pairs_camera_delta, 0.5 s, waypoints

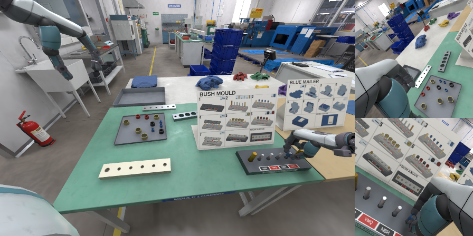R 511 157 531, -1 76 65, -8 -65 76, 3, tips 22 41 152, 24 75 155, 9 55 79. L -309 -161 386, 1 77 64, -43 58 -69, 75, tips 22 -10 153, 30 -106 155, 6 -105 154. Base. Head 26 39. Camera 1375, 0 -77 -64

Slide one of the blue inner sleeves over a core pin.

R: position x=+0 y=+11 z=+9 grip=-3 thumb thumb_x=+1 thumb_y=+9 thumb_z=-2 index index_x=+1 index_y=-9 index_z=-3 middle middle_x=+0 middle_y=+0 middle_z=+0 | L: position x=+0 y=+0 z=+0 grip=+1 thumb thumb_x=+0 thumb_y=+0 thumb_z=+0 index index_x=+0 index_y=+0 index_z=+0 middle middle_x=+0 middle_y=+1 middle_z=+0 | base forward=+0 left=+0 turn_left=+0.0
